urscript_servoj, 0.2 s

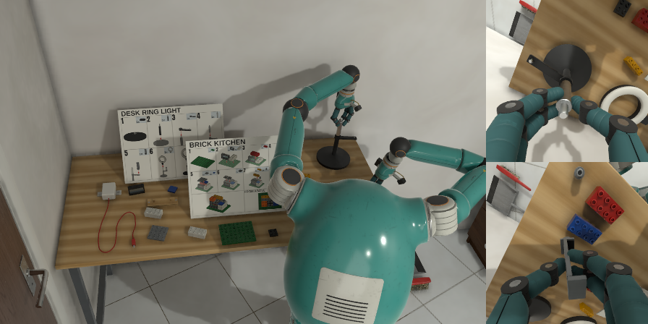R joints 94 61 -62 132 86 -84 -58, 379 -81 109, 9 18 -98, -86 51 2, 0, tips 0 -7 145, 12 8 146, -12 8 146. L joints 119 35 -78 50 98 -96 -2, 635 86 203, 2 0 -100, -73 68 -1, 7, tips 0 12 145, 12 -12 145, -12 -12 146. Torso joints 423. Base. Camera -1043 156 1416, 73 15 -67, 22 -97 3
servoj([1.6319, 1.0575, -1.0818, 2.2961, 1.4979, -1.4601, -1.0112]) # right
rq_move(255) # right
set_thumb([0.000, -0.007, 0.145]) # right
set_index([0.012, 0.008, 0.146]) # right
set_middle([-0.012, 0.008, 0.146]) # right
servoj([2.0806, 0.6183, -1.3542, 0.8767, 1.7182, -1.6730, -0.0316]) # left
rq_move(241) # left
set_thumb([0.000, 0.012, 0.145]) # left
set_index([0.012, -0.012, 0.145]) # left
set_middle([-0.012, -0.012, 0.146]) # left
set_torso([0.423])
set_base([0.000, 0.000, 0.0000])

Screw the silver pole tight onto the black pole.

servoj([1.6332, 1.0578, -1.0811, 2.2955, 1.4988, -1.4608, -1.0116]) # right
set_thumb([0.000, 0.018, 0.130]) # right
set_index([0.012, -0.016, 0.132]) # right
set_middle([-0.012, -0.016, 0.132]) # right
servoj([2.0675, 0.6163, -1.3255, 0.8651, 1.7002, -1.6790, -0.5126]) # left
rq_move(255) # left
set_thumb([0.000, -0.012, 0.133]) # left
set_index([0.012, 0.007, 0.137]) # left
set_middle([-0.012, 0.010, 0.136]) # left
set_base([0.000, 0.000, -0.0001])
